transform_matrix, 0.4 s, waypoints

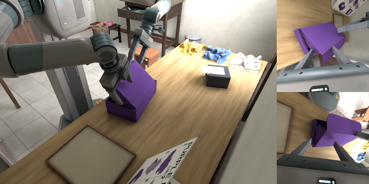R 582 -200 153, -7 38 -92, -12 91 39, 100. L 507 -22 160, -3 -68 -73, -3 -73 68, 85. Base. Camera 950 -649 617, -43 64 -63, 85 53 -4
right matrix: -0.991 -0.119 -0.068 0.582 -0.136 0.913 0.385 -0.200 0.016 0.390 -0.921 0.153; gripper: 0.100
left matrix: 0.999 -0.028 -0.026 0.507 -0.038 -0.732 -0.680 -0.022 0.000 0.680 -0.733 0.160; gripper: 0.085
base: 0.000 0.000 0.000

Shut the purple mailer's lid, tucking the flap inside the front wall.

right matrix: -0.993 -0.112 -0.047 0.580 -0.121 0.934 0.337 -0.202 0.006 0.340 -0.941 0.140
left matrix: 1.000 0.017 -0.007 0.501 0.011 -0.855 -0.519 -0.016 -0.015 0.518 -0.855 0.188; gripper: 0.106
